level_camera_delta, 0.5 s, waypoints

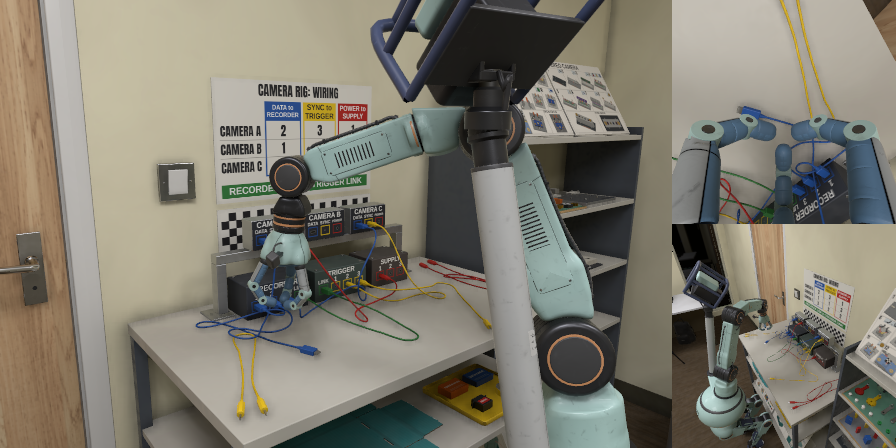R -105 344 920, -11 99 0, -76 -9 64, 19, tips 0 -18 132, 15 8 132, -15 8 133. Base. Camera 1296, 0 20 98, 100 0 0

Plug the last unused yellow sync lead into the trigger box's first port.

R473507429474427501501t500501500i500500500m499501500 B500500500
